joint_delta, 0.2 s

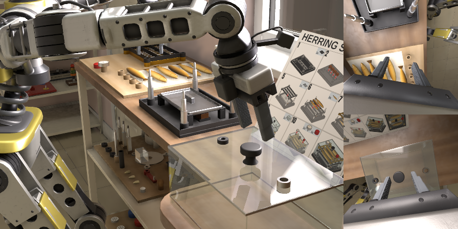R joints 116 58 -115 44 -67 84 -39, 537 -537 203, 28 12 -95, 39 -92 0, 55. L joints 94 66 -81 123 -82 99 -32, 357 254 146, 0 0 -100, -100 1 0, 61. Torso joints 400. Base. Camera 365 -1313 539, 3 93 -37, 100 -5 -3

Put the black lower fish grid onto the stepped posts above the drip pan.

R499501500501500499500500 L491580496475479500427500 B500500500
